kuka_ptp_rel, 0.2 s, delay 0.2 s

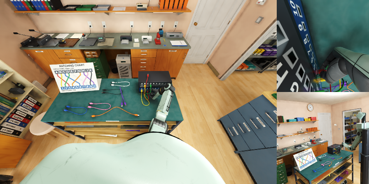R joints -6 29 69 41 -94 120, 674 250 917, 18 95 -24, -29 -18 -94, 0, tips 14 48 146, 21 71 150, 8 54 76, -13 51 68. Torso joints 703. Base. Head 30 52. Camera 94 35 1677, 53 31 -79, 50 -87 0

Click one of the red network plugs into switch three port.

PTP_REL {A1 -0.59, A2 -2.21, A3 3.19, A4 -0.55, A5 2.18, A6 2.99}
GRIP(0.4)
